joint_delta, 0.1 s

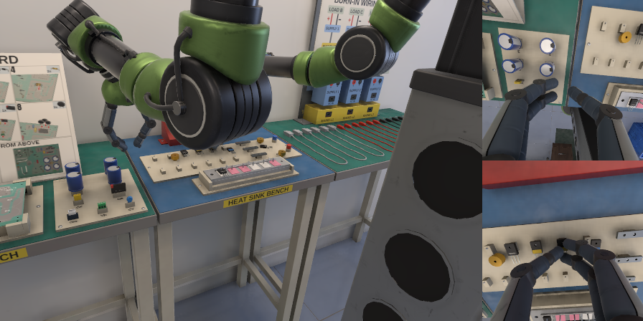R joints -21 20 64 39 -72 102, 548 26 29, 0 0 -100, 0 -100 0, 0, tips 0 -7 145, 12 10 147, -12 2 146. L joints 20 -2 106 41 -111 82, 436 275 114, 5 1 -100, 1 -100 -1, 14, tips 0 16 146, 12 -15 147, -12 -15 147. Torso joints 732. Base. Camera -227 386 392, 77 -46 -43, -48 -87 7

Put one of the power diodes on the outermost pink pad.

R501499508499494504500t500504498i500495498m500498499 L500500500500500500501t500500500i500500500m500500500 B500500500
